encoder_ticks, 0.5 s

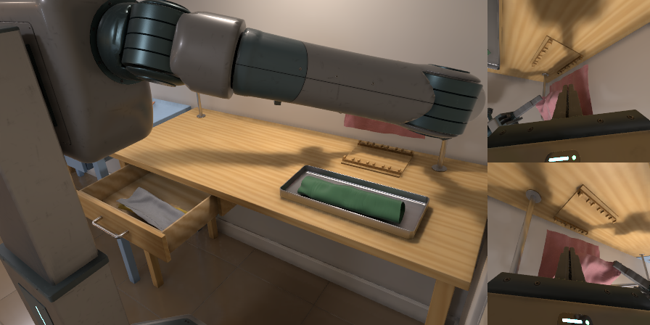R joints 61 61 -75 70 121 -32 -47, 785 -464 969, 66 45 -60, -52 85 7, 2. L joints 83 -2 -113 65 -132 19 -120, 780 -243 976, 51 -63 -58, 73 68 -10, 2. Torso joints 807. Base. Camera -306 -688 1419, 68 55 -48, 59 -80 -8
2747,2737,1193,2845,3428,1688,1513,2,2998,2027,765,2787,547,2264,687,2,807,0,0,2048

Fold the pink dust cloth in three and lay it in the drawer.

2965,2783,1050,3001,3192,1512,1963,3,3162,2031,739,2896,926,2424,635,3,807,0,0,2048
